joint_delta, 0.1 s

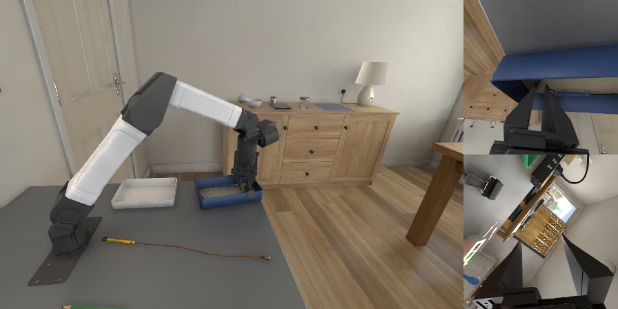R joints -60 -28 155 21 7 -18, 281 -348 925, 89 43 -11, -28 73 62, 75. L joints -19 41 72 52 113 56, 504 491 820, 9 45 -89, -98 20 0, 17. Camera 360 -141 1221, 14 90 -40, 99 -14 4

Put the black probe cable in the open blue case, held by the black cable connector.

L501486489536499497509
